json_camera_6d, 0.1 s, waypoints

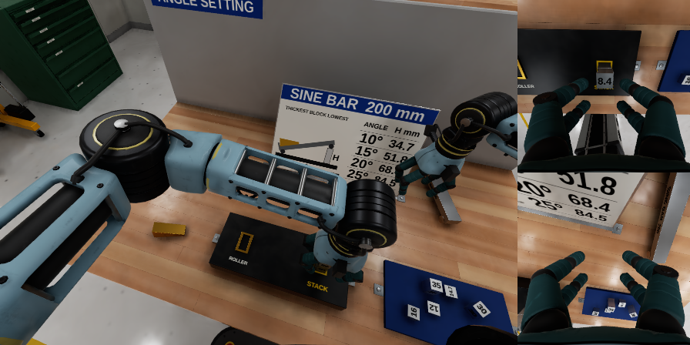R 389 32 588, 0 60 80, 100 6 -5, 50, tips 18 -33 131, 19 33 131, -19 33 131, -19 -33 131. L 137 184 477, 0 60 80, 96 23 -18, 41, tips 19 29 131, 19 -28 131, -19 -28 131, -19 28 131. Base. Camera 1515, 0 -60 -80
{"right": {"position": [0.389, 0.032, 0.588], "rotation": [0.079, -0.798, 0.598, 0.997, 0.065, -0.046], "gripper": 0.050, "thumb": [0.018, -0.033, 0.131], "index": [0.019, 0.033, 0.131], "middle": [-0.019, 0.033, 0.131], "ring": [-0.019, -0.033, 0.131]}, "left": {"position": [0.137, 0.184, 0.477], "rotation": [0.293, -0.766, 0.571, 0.956, 0.233, -0.178], "gripper": 0.041, "thumb": [0.019, 0.029, 0.131], "index": [0.019, -0.028, 0.131], "middle": [-0.019, -0.028, 0.131], "ring": [-0.019, 0.028, 0.131]}, "base": [0.000, 0.000, 0.000]}

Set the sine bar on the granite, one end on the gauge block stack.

{"right": {"position": [0.459, 0.046, 0.600], "rotation": [0.089, -0.800, 0.594, 0.996, 0.069, -0.056], "gripper": 0.050, "thumb": [0.018, -0.033, 0.132], "index": [0.019, 0.033, 0.132], "middle": [-0.019, 0.032, 0.131], "ring": [-0.019, -0.032, 0.131]}, "left": {"position": [0.081, 0.158, 0.469], "rotation": [0.381, -0.741, 0.552, 0.925, 0.303, -0.231], "gripper": 0.044, "thumb": [0.019, 0.030, 0.131], "index": [0.019, -0.030, 0.131], "middle": [-0.019, -0.030, 0.131], "ring": [-0.019, 0.030, 0.131]}, "base": [0.000, -0.001, 0.001]}
